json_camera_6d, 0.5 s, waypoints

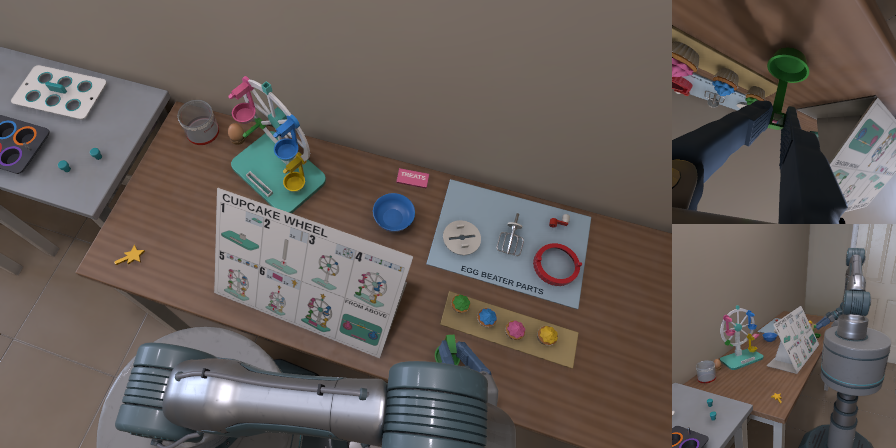R 234 264 1062, -4 -44 90, -100 8 0, 16. Base. Camera 1161, -3 -43 -90
{"arm": {"position": [0.234, 0.264, 1.062], "rotation": [0.071, 0.896, 0.438, -0.997, 0.081, -0.004], "gripper": 0.016}, "base": [0.000, 0.000, 0.000]}

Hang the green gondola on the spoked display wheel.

{"arm": {"position": [0.221, 0.088, 1.011], "rotation": [-0.006, 0.982, 0.187, -0.996, -0.023, 0.090], "gripper": 0.000}, "base": [0.000, 0.000, 0.000]}
